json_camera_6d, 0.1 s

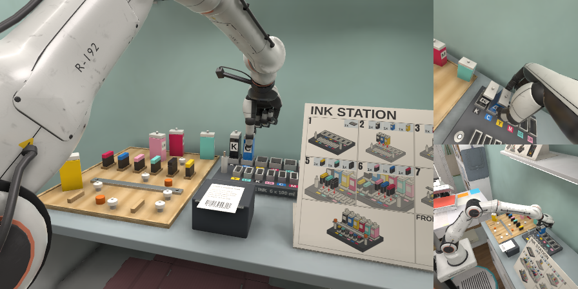R 110 -21 913, -8 94 32, 26 -29 92, 30, tips 21 31 177, 21 100 178, 9 64 89, -14 60 80, -31 60 72. Base. Camera 347, 2 -96 -28
{"arm": {"position": [0.110, -0.021, 0.913], "rotation": [-0.963, -0.159, 0.217, 0.256, -0.286, 0.923], "gripper": 0.030, "thumb": [0.021, 0.031, 0.177], "index": [0.021, 0.100, 0.178], "middle": [0.009, 0.064, 0.089], "ring": [-0.014, 0.060, 0.080], "little": [-0.031, 0.060, 0.072]}, "base": [0.000, 0.000, 0.000]}

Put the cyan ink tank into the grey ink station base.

{"arm": {"position": [0.104, -0.045, 0.904], "rotation": [-0.961, -0.161, 0.226, 0.264, -0.284, 0.922], "gripper": 0.033, "thumb": [0.021, 0.029, 0.177], "index": [0.021, 0.102, 0.178], "middle": [0.009, 0.064, 0.089], "ring": [-0.014, 0.061, 0.080], "little": [-0.031, 0.060, 0.072]}, "base": [0.000, 0.000, 0.000]}
